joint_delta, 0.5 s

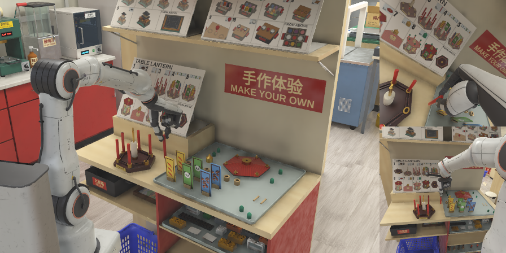R joints 11 -1 114 -33 38 25, 609 -136 156, 2 -2 -100, 86 -50 2, 0, tips 21 52 176, 23 80 178, 10 64 89, -15 61 79, -31 59 72. Torso joints 453. Base. Camera -814 -572 831, 90 21 -39, 22 -97 0

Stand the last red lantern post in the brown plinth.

R394476533406544643500t501509497i501492497m500500500r500500500l501500500 B500500500
